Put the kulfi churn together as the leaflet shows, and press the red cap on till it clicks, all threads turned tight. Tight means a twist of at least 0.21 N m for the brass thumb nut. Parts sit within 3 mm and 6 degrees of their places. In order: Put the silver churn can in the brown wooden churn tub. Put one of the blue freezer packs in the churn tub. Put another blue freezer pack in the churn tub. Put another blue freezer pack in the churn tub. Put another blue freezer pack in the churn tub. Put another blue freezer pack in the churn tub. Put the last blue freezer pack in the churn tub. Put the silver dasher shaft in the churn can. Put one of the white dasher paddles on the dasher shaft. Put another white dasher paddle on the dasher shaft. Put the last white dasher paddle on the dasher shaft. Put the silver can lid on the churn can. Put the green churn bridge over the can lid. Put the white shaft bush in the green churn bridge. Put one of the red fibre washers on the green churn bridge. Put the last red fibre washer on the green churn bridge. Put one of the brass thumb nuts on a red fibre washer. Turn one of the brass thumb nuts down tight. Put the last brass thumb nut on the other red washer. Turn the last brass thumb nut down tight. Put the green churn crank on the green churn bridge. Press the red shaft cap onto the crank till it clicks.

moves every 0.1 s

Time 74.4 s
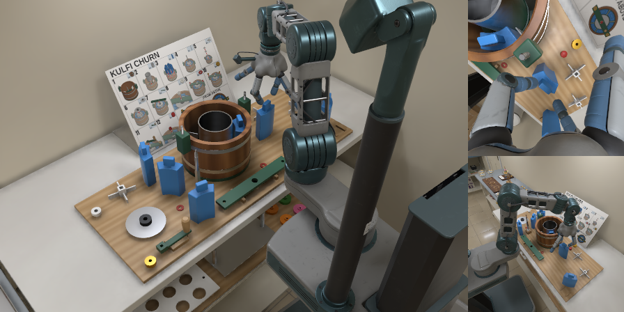C542 R529714557500600500566500575047t500467657i624500638m500533657r376500638e546631489

hold
R499506499500498500500
R499512499
R499515499500498500500
R499514500
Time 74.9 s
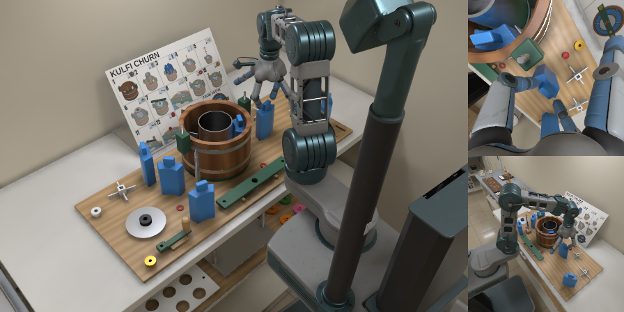C542 R529719556500600500564500577047t500467657i624500638m500533657r376500638e545631490

R500509500
hold
hold
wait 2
Rt500511500m500488500
hold
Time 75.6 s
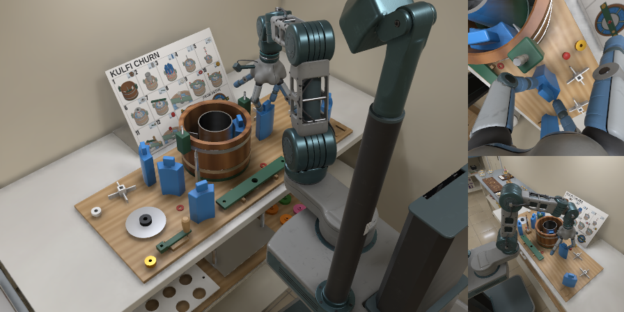C542 R529721556500600500564500577043t500469657i624500638m500531658r376500638e545632490

Rt500511500m500488500
Rt500502499m500496498
Rt500507496i498500502m500487493r502500502
Rt500513492i495500505m500478487r505500505
Rt500516491i493500506m500474485r507500506
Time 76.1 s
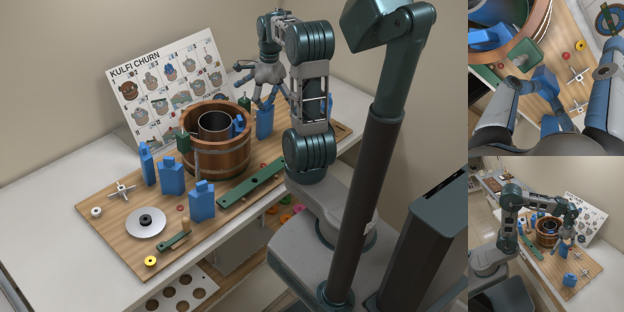C542 R529721557500600500564500577026t500477656i622500640m500522657r378500640e545632490

Ri493500506m500475486r507500506
Rt500515493i493500506r507500506
Ri493500505r507500505
Ri494500504r506500505
hold
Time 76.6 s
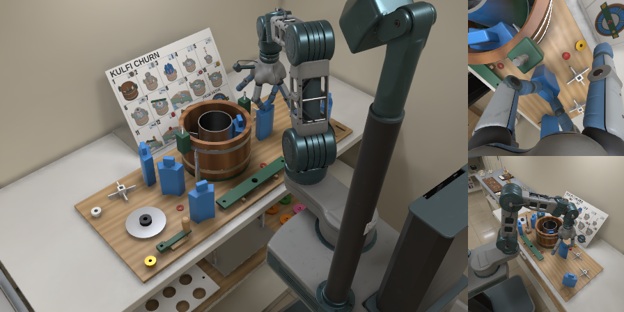C542 R529721557500600500564500577026t500477656i612500648m500522657r388500648e545632490

Ri494500504r505500503
R500498500i493500504r502500502
R500493500
R500485500500499500500r503500501
R500471500500494500500i496500502r501500500
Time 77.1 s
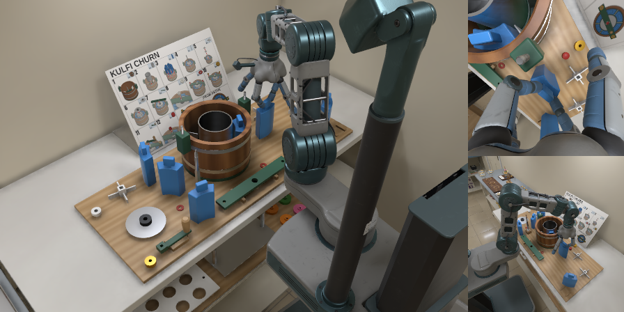C542 R529718557500600500564500577026t500477656i604500653m500522657r392500651e545631490

R500459500500487500500i495500502
R500450500500477500500r505500503
R500447500500470500500i496500502r507500504
R500445500500466500500
R500446500499465500500
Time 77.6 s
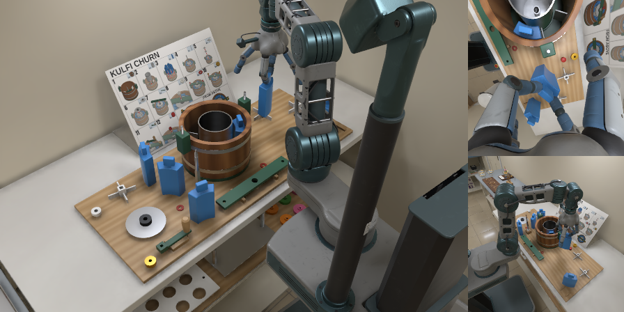C542 R529693557500600501526499597026t500477656i598500655m500522657r399500654e549630487

R495447498499464500500
R488449496499463500500
R475456492499463500500
R464465489500463499500
R455477486500463500500
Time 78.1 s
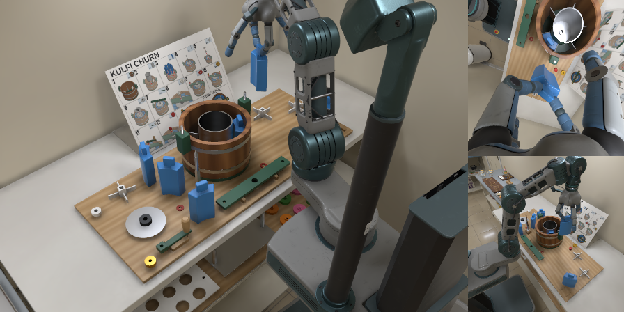C542 R522669554500600500466500594026t500477656i598500656m500522657r400500655e546632493

R450488484500464500500
R450500484500465500500
R452510485499465500500
R465523489499467500500
R481532494500470501500
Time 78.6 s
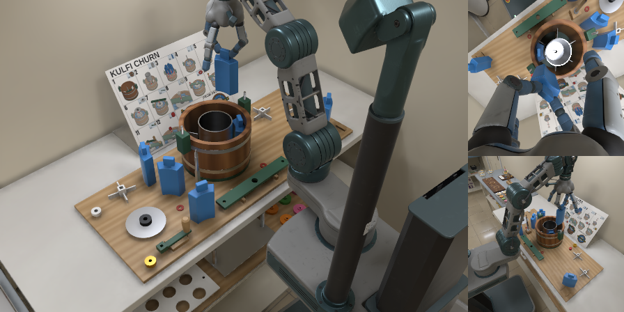C542 R495670546501600500412501548026t500477656i598500656m500522657r400500655e536634495

R494527497500480501500
R500518499500490501500
R500509500500496500500
hold
hold
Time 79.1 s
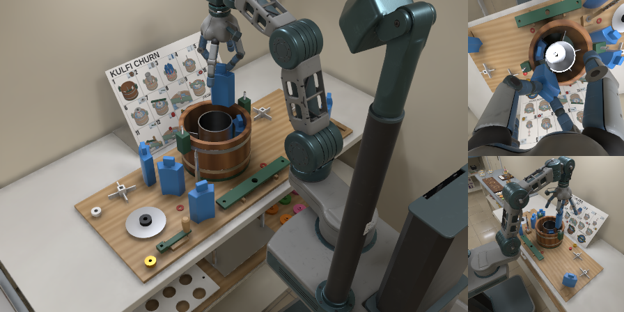C542 R493679545500600500404501529026t500477656i598500656m500522657r400500655e538633492

hold
hold
R501505500
R501514500
R500526501
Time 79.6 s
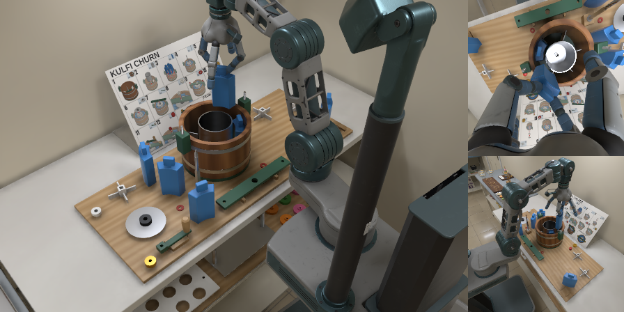C542 R494682546501600500405501530026t500477656i598500656m500522657r400500655e539633492

R500536501
R501543501
R501545501
R501543501
R500539501
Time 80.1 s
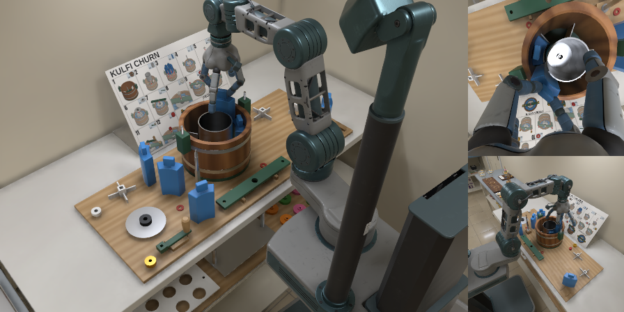C542 R494704546501600499404501530026t500477656i598500656m500522657r400500655e540633492

R500532500
R500524499
R500517499
R501512500
R501507500
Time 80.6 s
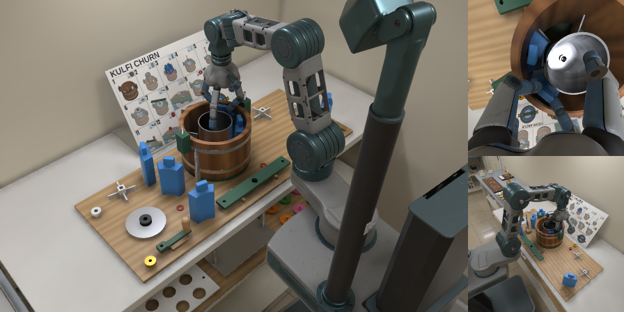C542 R494717546500600500405501530026t500477656i598500656m500522657r400500655e539633493

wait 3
R500500500t500507497m500487494r501500500
Rt500500501m500501500r499500500
Rt500498500m500502500r499500500
Rt500496500m500504500
Rt500493500i508500496m500507500r494500496
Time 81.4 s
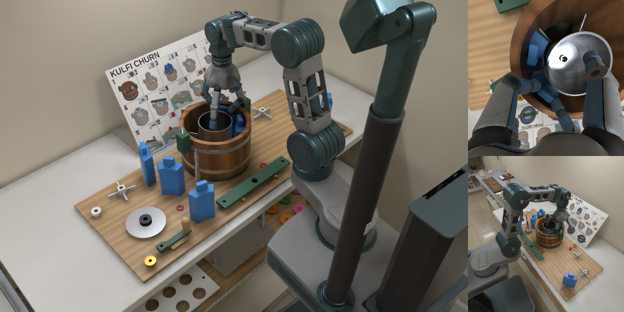C542 R494718546500600500405500530032t500474656i598500656m500525657r399500655e539633494

Rt500492500i515500491m500507500r490500493
Rt500494501i515500491r488500492
Rt500498501i514500490r486500490
Ri512500491r486500490
Rt500501500i506500496
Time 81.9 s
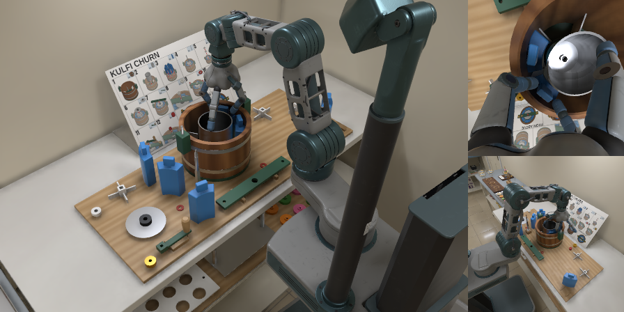C542 R494718546500600500404500530045t500467657i617500644m500531657r381500642e539633494

Ri507500494r493500494
Ri506500495
hold
R500499500t500499500m500501500
R500494500
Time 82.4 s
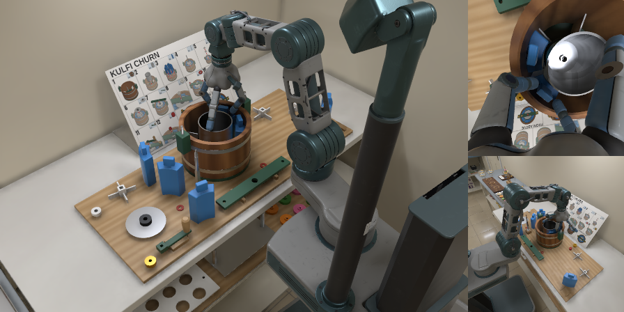C542 R494718546500600500404500530045t500468657i624500638m500532657r376500638e539633494

R501487500500501500500
R507479501500506500500
R515475504500511500500
R530480508500517500500
R543488511500521500500
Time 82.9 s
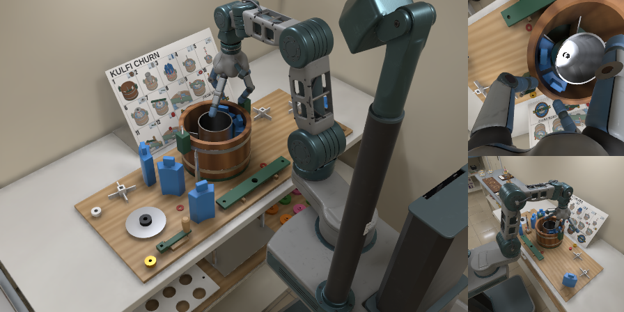C542 R503708548500600500412500547046t500467657i624500638m500532657r376500638e544632491

R550492511500523500500
R551492512500523500500
R551494512500523500500
R551496512500524500500
R551497512500524499500
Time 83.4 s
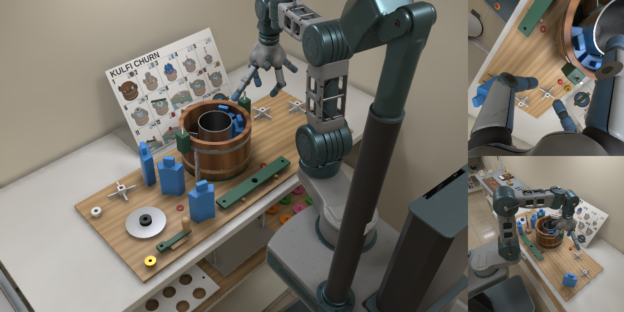C542 R528705554499600500437499578046t500467657i624500638m500532657r376500638e556630488

R550499511499523499500
R550501511499523500500
R551504512500523500500
R551506512500523499500
R550508512500523499500
